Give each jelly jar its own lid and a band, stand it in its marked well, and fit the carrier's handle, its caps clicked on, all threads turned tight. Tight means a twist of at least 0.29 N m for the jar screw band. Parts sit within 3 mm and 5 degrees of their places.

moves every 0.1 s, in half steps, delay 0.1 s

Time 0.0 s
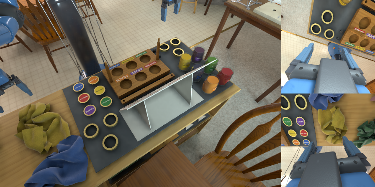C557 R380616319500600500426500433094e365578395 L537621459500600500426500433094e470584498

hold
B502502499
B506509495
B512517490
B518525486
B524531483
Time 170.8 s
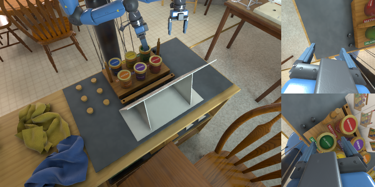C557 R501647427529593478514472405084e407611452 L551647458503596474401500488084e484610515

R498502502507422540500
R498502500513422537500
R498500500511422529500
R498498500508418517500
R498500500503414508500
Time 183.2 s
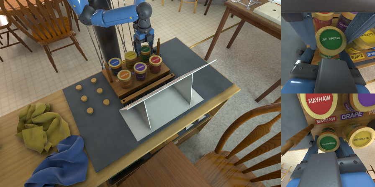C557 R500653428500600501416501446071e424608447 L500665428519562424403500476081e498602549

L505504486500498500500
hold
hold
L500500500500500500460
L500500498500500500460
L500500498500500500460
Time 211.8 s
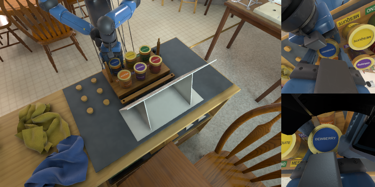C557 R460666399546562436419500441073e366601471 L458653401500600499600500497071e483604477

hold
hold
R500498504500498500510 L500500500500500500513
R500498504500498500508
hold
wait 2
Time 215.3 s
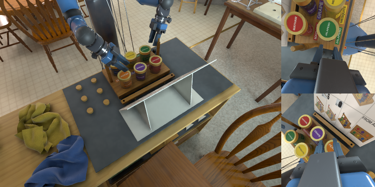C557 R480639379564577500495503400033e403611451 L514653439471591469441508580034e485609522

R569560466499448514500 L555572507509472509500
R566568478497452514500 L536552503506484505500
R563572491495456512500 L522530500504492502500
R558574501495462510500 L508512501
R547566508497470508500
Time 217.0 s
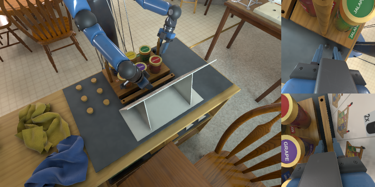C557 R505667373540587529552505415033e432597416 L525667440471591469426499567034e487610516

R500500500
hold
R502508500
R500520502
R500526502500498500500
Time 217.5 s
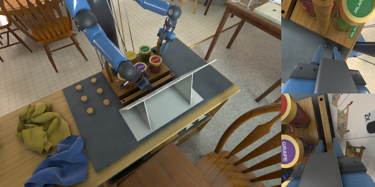C557 R505668373540587530552505415033e432597415 L525667440471591469426499567034e487610516

R500526500
R500520500
R500516502
hold
hold
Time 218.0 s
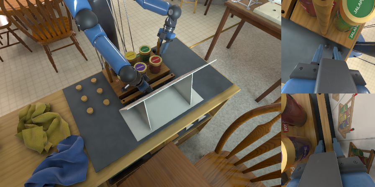C557 R505674373540587530553505415033e434595413 L525667440471591469426499567034e487610516

R500500500500500500467
hold
hold
hold
hold
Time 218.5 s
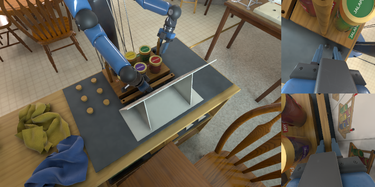C557 R505674373540587530553505415024e434595413 L525667440471591469426499567034e487610516

hold
R500498500
R500488500
R500476500
R500454500
R500430502500500498500
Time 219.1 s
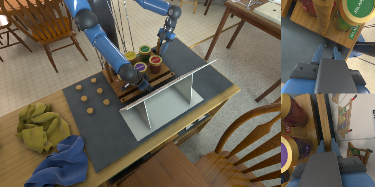C557 R505672373540587530553505415023e433596414 L525667440471591469426499567034e487610516

R499414508
R497408516500500498500
R490410527498500498500
R479416540
R470426549500498498500
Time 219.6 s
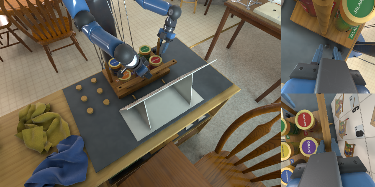C557 R504647377541587528552502415023e428601421 L525667440471591469426499567034e487610516

R463434557500498498500
R457442564
R453450566498500498500
R452464568
R453476566
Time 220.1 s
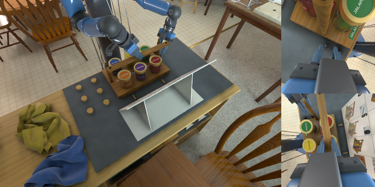C557 R492630394543587525552499415023e419607433 L525667440471591469426499567034e487610516

R464488551
R479498532
R491500517
hold
R500500500
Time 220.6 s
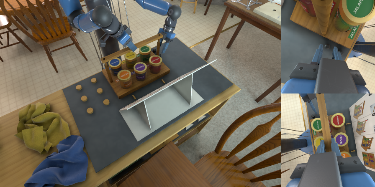C557 R486628404543587526552500415023e411610442 L525667440471591469426499567034e487610516

hold
L498500500
R500504502 L498510498
R500512502 L496524496
R500514500 L496530494
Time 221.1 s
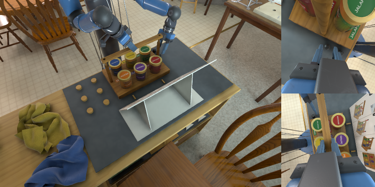C557 R486628404543587526552500415023e411610443 L525668440471591469426499567034e487610516

R500512500 L496530494500500498500
R500510500 L498522496
R500508500498500500500 L498514498
R500504500 L500508500
hold
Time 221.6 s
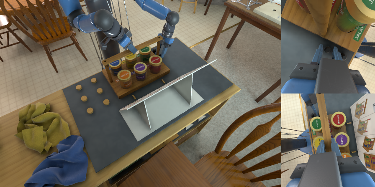C557 R486632404543587526553500415023e410610444 L524675439471591469426500567034e488610516

L500500500
L500500500500500500465
hold
hold
hold
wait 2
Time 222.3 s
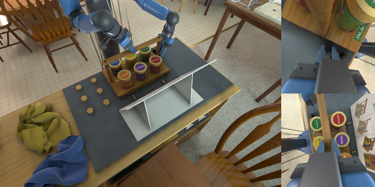C557 R486632404543587526553499415023e410610444 L524675439472591469426500567021e488610516

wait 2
R500506500 L498488500
R500514500 L498472500
R498518500 L500448504500496500500
R498516500 L501426506500492500500
R500510500 L500414504500490500500
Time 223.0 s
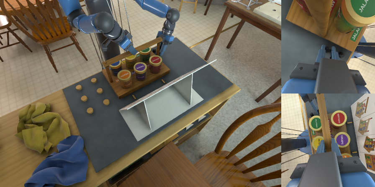C557 R486634404543587526553499415023e409610444 L524671439472591469426500567020e487610517

R500506500500500500510 L500408502500486502500
R500504500 L500406496500484502500
L499406490500484500500
L496408480500484500500
L491414469500486502500
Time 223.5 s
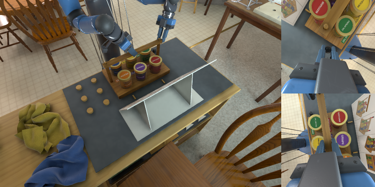C557 R486637404543587526553499415033e409610445 L524644439477591465417500556020e486610517

L486434455500488502500
L483454447500490500500
L484476455498494500500
R500496500 L487490471
R500484502 L495496486
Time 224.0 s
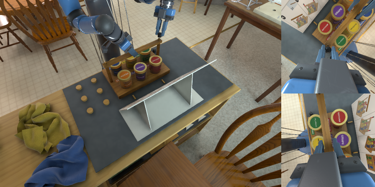C557 R486637404543587526553499415033e409610445 L520628427481591463411500547020e493611509

R498474500500500500540
R485474491500504500540
R468478481500512500540
R443484465500524500540
R422490453500536500540 L498500500
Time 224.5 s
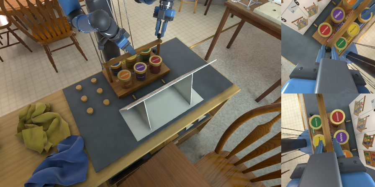C557 R482631402544587524549499413036e408610445 L520627425480590462411500547020e494611508

R411494445500546500540
R409496444500554500529
R408496440500562502500
R410496437500564502500
R410504433500564502500
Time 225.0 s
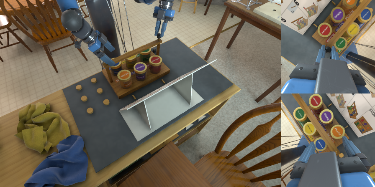C557 R458629387550586502505500400094e401611454 L519627425480590462411500547020e494611509

R412512431500562502500
R420524435498556500500
R431534442498546500500
R450532456500532502500
R472522472500518502500
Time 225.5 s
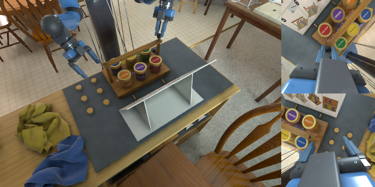C557 R435633370545586476453500412094e401610459 L519627425480590462411500547020e494611509

R487512487
R496504496
hold
hold
L500504500
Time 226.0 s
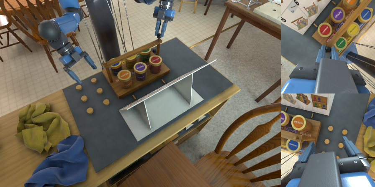C557 R431637366542587473446500416094e402610458 L520627425481590462411500547020e494611509

L500508500
L500510500
L502510500
L500508500
L500504500
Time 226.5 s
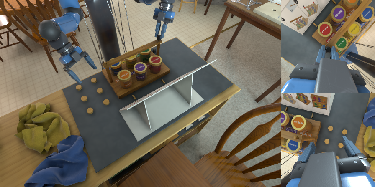C557 R431637366542587473446500416094e402610458 L520630425480590462411500546020e493611509

R500500500
hold
hold
L500506500
L500514500
L500516500
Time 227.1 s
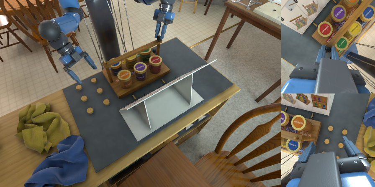C557 R431637366542587473446500416094e402610458 L520631425480591462411500547020e493611510

L500516500
L500518500502498500500
L500520500
hold
L500516500
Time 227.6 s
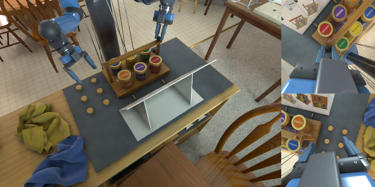C557 R431637367542587473446500416094e402610458 L520632425481590461411501546021e493611511

L500506500
L500498500502500500514
L500496500
hold
hold
